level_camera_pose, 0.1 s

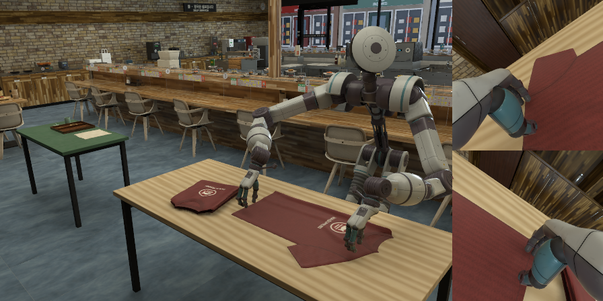R 91 861 1814, 0 100 0, -71 0 -70, 48, tips 21 24 153, 30 92 154, 6 92 155. L 503 861 1382, 0 100 0, 72 0 70, 48, tips 21 -24 153, 30 -92 154, 6 -93 154. Base. Camera 909, -1 30 95, 100 4 0
R523715704500600500429500430048t500500500i500500500m500500500 L626715596500600500572500570048t500500500i500500500m500500500 B500500500

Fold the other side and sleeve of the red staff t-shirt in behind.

R522716703500600500429500430048 L625716595500600500572500570048i500500501m500500501
